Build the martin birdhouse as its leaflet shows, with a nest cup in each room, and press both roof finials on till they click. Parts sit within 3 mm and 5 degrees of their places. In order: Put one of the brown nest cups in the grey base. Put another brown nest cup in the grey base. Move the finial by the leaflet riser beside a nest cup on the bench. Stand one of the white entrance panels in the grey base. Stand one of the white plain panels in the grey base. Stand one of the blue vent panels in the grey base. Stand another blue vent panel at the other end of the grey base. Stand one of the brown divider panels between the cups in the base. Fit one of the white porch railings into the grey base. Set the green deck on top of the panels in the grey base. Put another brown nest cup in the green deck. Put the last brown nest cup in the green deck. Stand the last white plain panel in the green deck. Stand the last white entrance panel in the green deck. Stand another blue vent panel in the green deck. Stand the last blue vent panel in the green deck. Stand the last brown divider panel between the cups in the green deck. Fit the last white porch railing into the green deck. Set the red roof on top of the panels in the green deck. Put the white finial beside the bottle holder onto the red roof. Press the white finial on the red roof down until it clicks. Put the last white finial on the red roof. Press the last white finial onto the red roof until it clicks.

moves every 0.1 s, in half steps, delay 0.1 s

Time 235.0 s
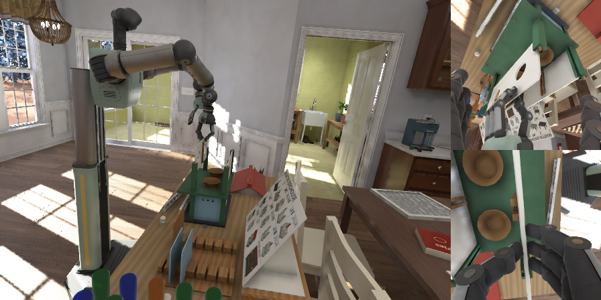C515 R476580586493600497401493511000t500490644i523507646m500507647r477507646e453477529 L471558619518589459590502543126t500576645i523426647m500426647r477426647e421474710

R495572498e509542518
R495554498
R496536500
R495522498
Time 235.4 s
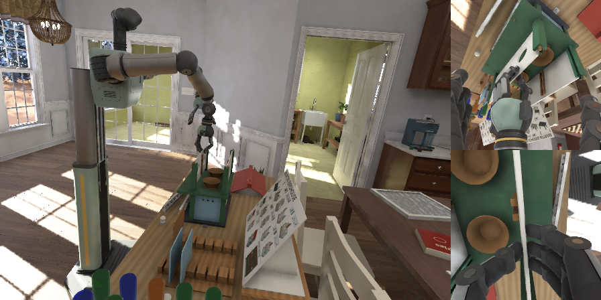C515 R476595586494600498401494510000t500489644i523507646m500507647r477507646e455484531 L470558619518589459590502543126t500576645i523426647m500426647r477426647e421474710

R495510498
hold
hold
hold
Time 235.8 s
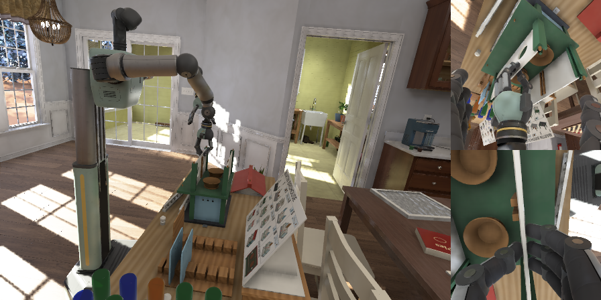C515 R476597586494600498401494510000t500489644i523507646m500507647r477507646e455485531 L470558619518589459590502543126t500576645i523426647m500426647r477426647e421474710

Rt500518491i500490496m500488495r500491496
R496500500t500506498i500496499m500496499r500497499
R496498500t500499500i500501500m500501500r500501500
hold
R497498499i500501500m500501500r500501500
Rt500500499i500501500m500501500r500501500
Rt500498500i500503500m500503500r500503500
Rt500495500i500506500m500507500r500506500
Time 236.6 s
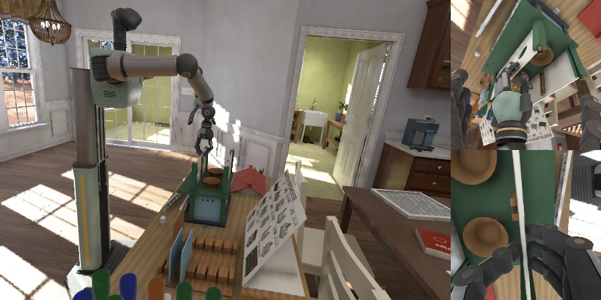C515 R476597586494600498401494510005t500486644i523510647m500509647r477509646e455485531 L470558619518589459590502543126t500576645i523426647m500426647r477426647e421474710

Rt500493500i500506500r500506500
Rt500495500
R497494497t500499500 L496498500
R499474496500502500500 L484488508503498501500
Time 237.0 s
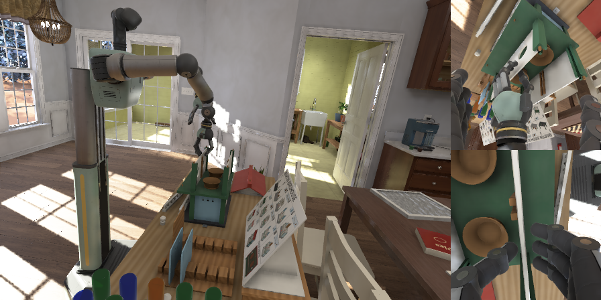C515 R476596587494600498401494510017t500481645i523515647m500515647r477515646e455484531 L470558619518589459590502543126t500576645i523426647m500426647r477426647e420474710

R502452493500506500500i500501500r500501500 L466474519506494504500
R511448466499518498500 L445460531514486508500
R525454435499534498500 L431452538519482510500
R534472407497546499500 L431450538519482510500
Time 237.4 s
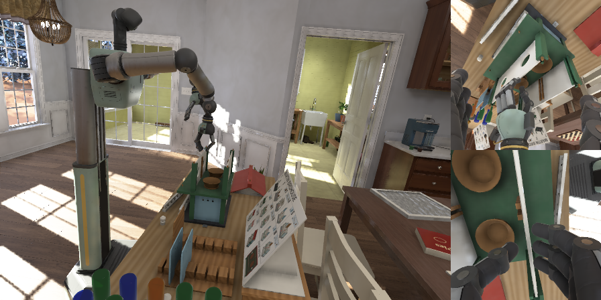C515 R479587580494600498403495524016t500482645i523516647m500516647r477516646e454479523 L460551626517593468586502551126t500576645i523426647m500426647r477426647e415468713

R540490389497556497500e488498426 L437454536516482509500
R536504384497562497500e485506425 L452464526513488506500
R532510384496566495500e482514421 L466476519508492505500
R524516387496568495500e481522424 L483488511
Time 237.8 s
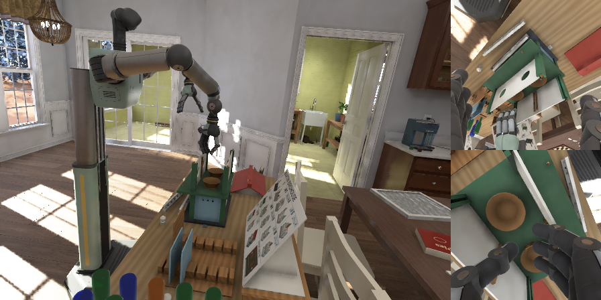C515 R487586556496600498423498564016t500482645i523516647m500516647r477516646e450480506 L449543633515596478581501559126t500576645i523426647m500426647r477426647e409463715

R521518388498570494500e478524427
R516518392498572494500e473520433 L496498500
R511520396499570496500
R508520399499570496500
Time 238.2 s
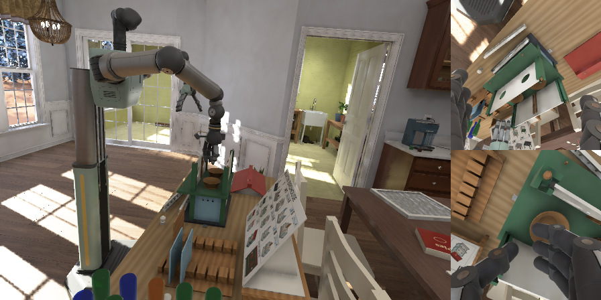C515 R491591533498600499467501594016t500482645i523516647m500516647r477516646e444485490 L449543633514597478581502559126t500576645i523426647m500426647r477426647e408463715

R505520398498570494500
R501524399500570494500
R498524403500570496500e468520452
R496524401500570496500
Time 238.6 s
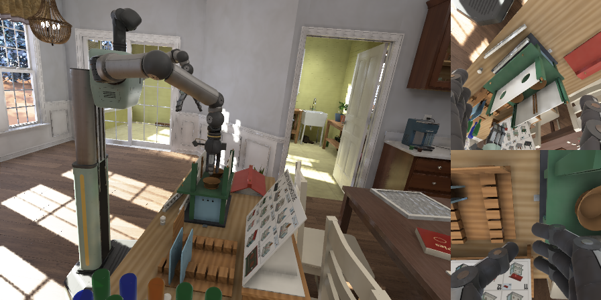C515 R492596511501600499520501598016t500482645i523516647m500516647r477516646e436490477 L449543633514597478581502559126t500576645i523426647m500426647r477426647e409463715

R496524401500570496500
R491528399500570496500
R486528399500570496500
R482530400502570495500
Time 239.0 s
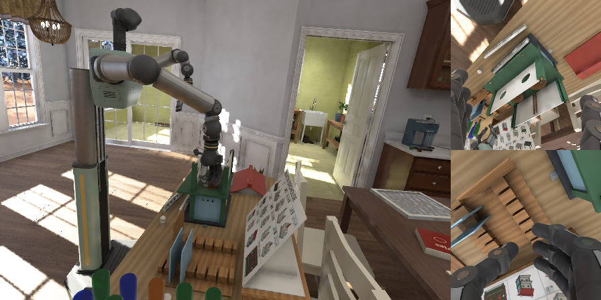C515 R491602489503600499567499574016t500482645i523516647m500516647r477516646e427495468 L449543633514597478581502559126t500576645i523426647m500426647r477426647e409463715

R480532394502570495500e463522469
R476534394502568495500e466518472 Le502492495
R473536393502566495500
R467540393502562495500
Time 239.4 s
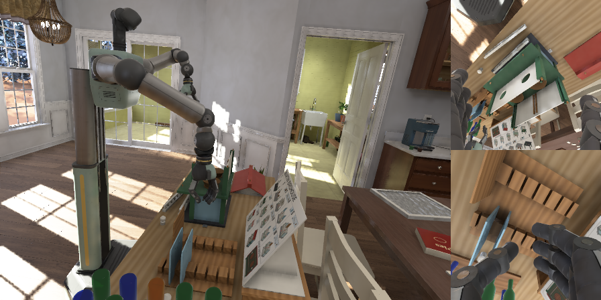C515 R486610466505600499595495530016t500482645i523516647m500516647r477516646e419500461 L449542633514597478581502559126t500576645i523426647m500426647r477426647e408461715

R463540400502556495500
R463540411501548497500
R471536432501536497500
R481534460501522497500
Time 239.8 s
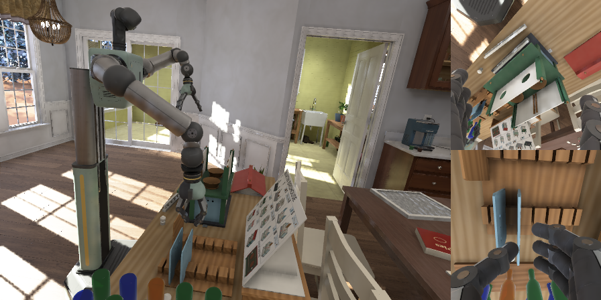C515 R479620446507600499600493495016t500482645i523516647m500516647r477516646e413506458 L449542633514597478581502559126t500576645i523426647m500426647r477426647e408462715

R490528484499510498500
R496516501
hold
hold
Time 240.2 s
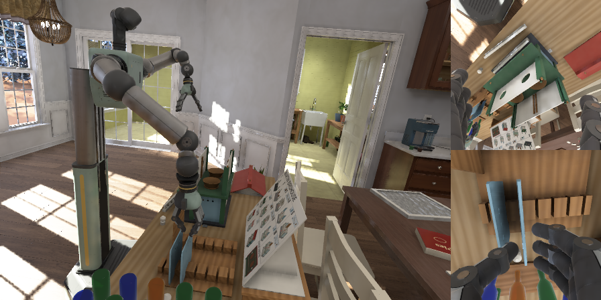C515 R478624444507600498599493490016t500482645i523516647m500516647r477516646e413508458 L449543633514597478581502559126t500576645i523426647m500426647r477426647e408462715

hold
hold
R498498501
R499510503
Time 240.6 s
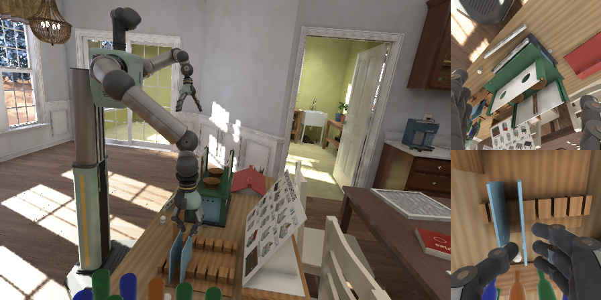C515 R478624444507600498599493490016t500482645i523516647m500516647r477516646e413508458 L449543633514597478581502559126t500576645i523426647m500426647r477426647e409462715

R501538508
R501558508502500499500e531532527
R500556506
R499538503
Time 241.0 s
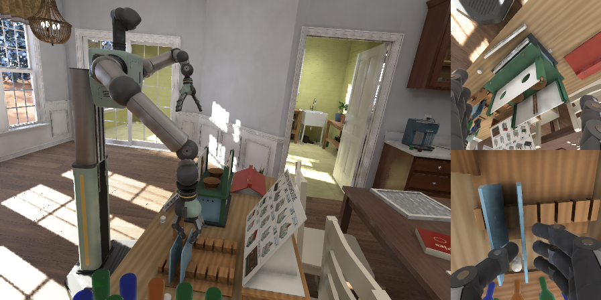C515 R479635445507600499599493490016t500482645i523516647m500516647r477516646e418514463 L449543633514597478581502559126t500576645i523426647m500426647r477426647e408462715

R495518504
R496502501
hold
hold
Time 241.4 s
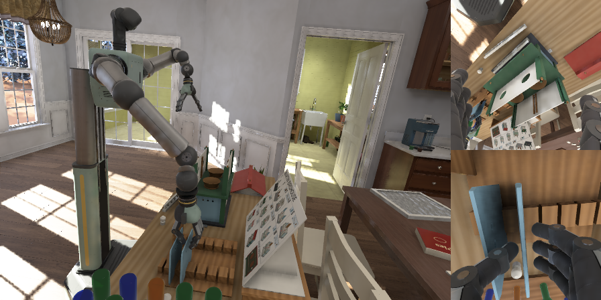C515 R479637445507600499599493490016t500482645i523516647m500516647r477516646e419516463 L449543633514597478581502559126t500576645i523426647m500426647r477426647e408462715

hold
hold
R498496505
hold
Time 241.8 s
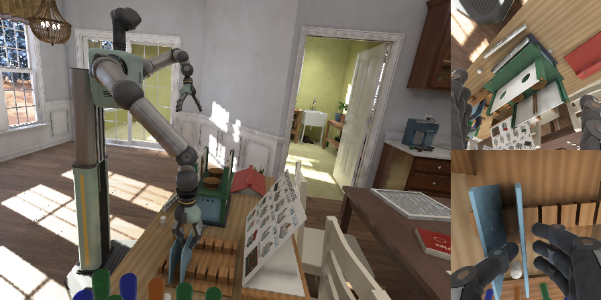C515 R479637445507600499599493490016t500482645i523516647m500516647r477516646e419516463 L449543633514597478581502559126t500576645i523426647m500426647r477426647e408462715

hold
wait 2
Rt500502501i500497500m500496500r500498501
Rt500504501i500495500m500494500r500496501
Rt500504500i500495500r500496500
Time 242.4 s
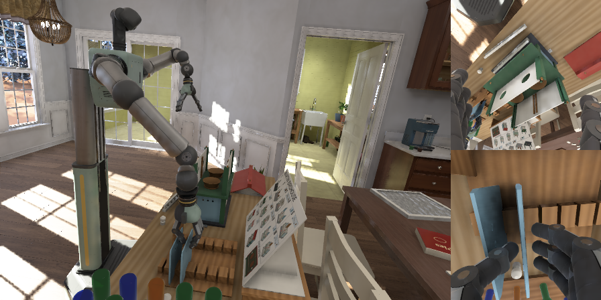C515 R479637446507600499599492490012t500483645i523514647m500513647r477515647e418515463 L449543633514597478581502559126t500576645i523426647m500426647r477426647e408462715

Rt500506500i500495500m500494500r500494500
Rt500506500i500495500m500494500r500494500
Rt500505500i500495500m500494500r500495500
Rt500500499i500495500m500498499r500494500
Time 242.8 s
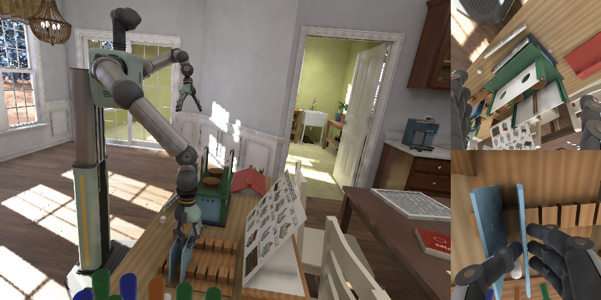C515 R479637446507600499599492490003t500488646i523509647m500508648r477509647e418515463 L449543633514597478581502559126t500576645i523426647m500426647r477426647e408462715

Rt500509496i500496498m500494497r500496498
Rt500519491i500492496m500489495r500492496
Rt500528484i500488493m500485493r500488493
R499496503t500527484
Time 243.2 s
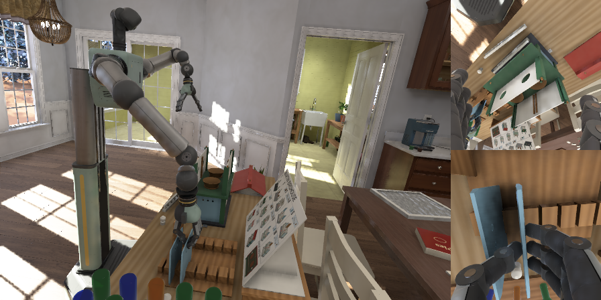C515 R479637446507600499599493490000t500489645i523507646m500507647r477507647e418516463 L449543633514597478581502559126t500576645i523426647m500426647r477426647e408462715

Ri500487494m500484493r500487494
Rm500484492
Rt500525486
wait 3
R496496501
hold
R496496501
hold
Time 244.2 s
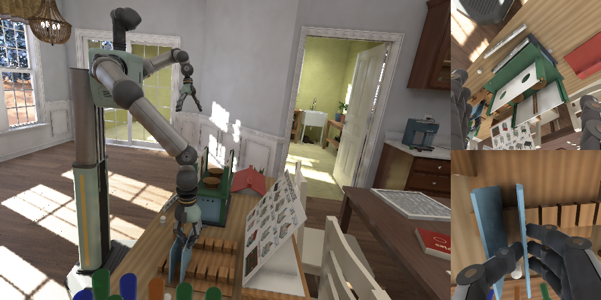C515 R479637446507600499599492490000t500490644i523508646m500507647r477507646e418515463 L449543633514597478581502559126t500576645i523426647m500426647r477426647e408462715

hold
R496468501
R498436501
R498416501
R499406503
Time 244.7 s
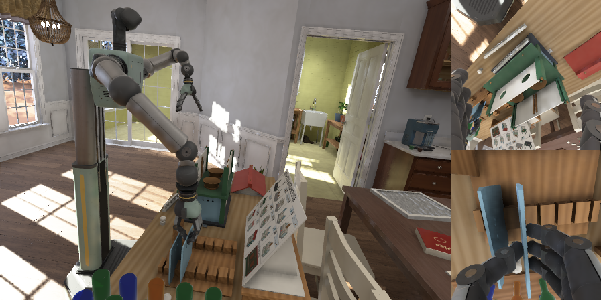C515 R479628445508600499599492490000t500490644i523508646m500507647r477507646e414509459 L449543633514597478581502559126t500576645i523426647m500426647r477426647e408462715

R499402503
R498402505
R501398519499492503500e483456489
R504390539499484503500
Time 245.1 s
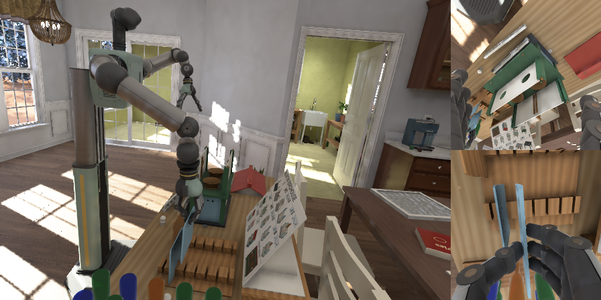C515 R479608446508600499599492491000t500490644i523508646m500507647r477507646e407499454 L449543633514597478581502559126t500576645i523426647m500426647r477426647e408462715

R508392561501480502500
R507404576501478502500
R509414588499476503500
R512422596499476503500
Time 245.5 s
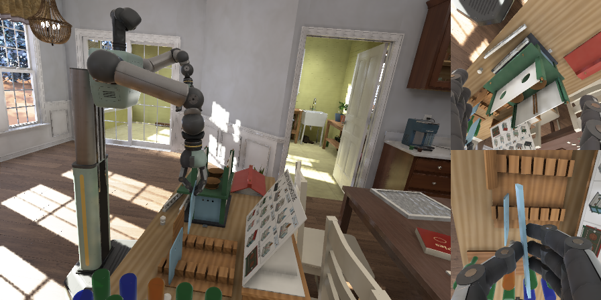C515 R480586459508600500599492507000t500490644i523508646m500507647r477507646e406493453 L449543633514597478581502559126t500576645i523426647m500426647r477426647e408462715

R511426600501474502500e533462520
R511430605501472502500e537448525
R511434607501470502500e544446533
R510438609501470502500e547442540
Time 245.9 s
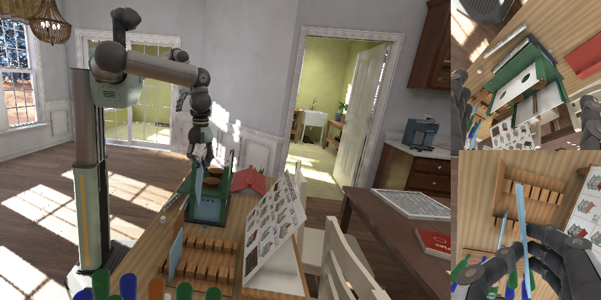C515 R483571481507600501596493527000t500490644i523508646m500507647r477507646e412483458 L449543633514597478581502559126t500576645i523426647m500426647r477426647e409462715

R511442611501470502500e549444546
R511444611501468502500e549442552
R511448611501468502500e549446557
R511452611500468500500e547456559
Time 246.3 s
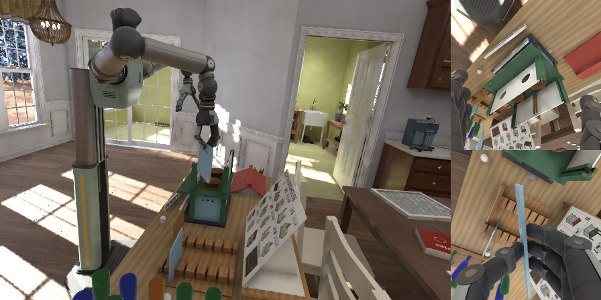C515 R486559505505600502587495549000t500490644i523508646m500507647r477507646e422471468 L449543633514597478581502559126t500576645i523426647m500426647r477426647e408462715

R510454615502468499500e546450568
R510456615503468501500i500486493r500486493e545448575
R510458615503468501500e543458578
R511462617502466499500e543470582
